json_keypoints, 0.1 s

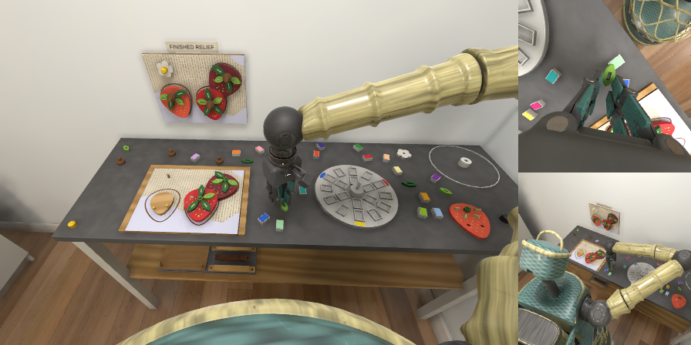R 526 -124 92, 0 -2 -100, -34 94 -2, 18. Base. Head -8 46. Camera 131 -12 611, 69 -10 -72, -14 -99 0
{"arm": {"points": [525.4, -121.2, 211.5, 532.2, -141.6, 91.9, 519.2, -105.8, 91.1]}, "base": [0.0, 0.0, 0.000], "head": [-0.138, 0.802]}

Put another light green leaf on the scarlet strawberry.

{"arm": {"points": [543.3, -55.7, 211.3, 553.6, -69.6, 91.5, 535.0, -44.3, 91.1]}, "base": [-0.1, -0.1, 0.000]}
